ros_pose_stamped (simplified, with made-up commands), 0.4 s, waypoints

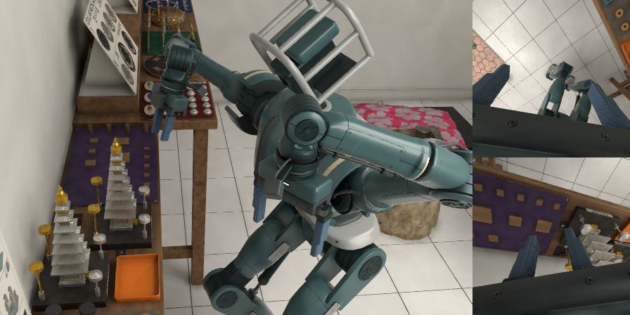R 329 -238 183, 28 5 -96, -20 98 -1, 37. L 323 382 337, 2 3 -100, 37 -93 -2, 110. Base. Camera 728 939 923, -40 -74 -55, -90 44 6
right_pose: {position: {x: 0.3295, y: -0.2378, z: 0.1830}, orientation: {x: -0.098, y: 0.985, z: 0.012, w: 0.145}}
right_gripper: {position: 0.0374}
left_pose: {position: {x: 0.3229, y: 0.3824, z: 0.3371}, orientation: {x: -0.982, y: -0.189, z: -0.013, w: 0.011}}
left_gripper: {position: 0.1100}
base: {forward: 0.0000, left: 0.0000, turn_left: 0.000}

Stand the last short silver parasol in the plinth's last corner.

finished: true
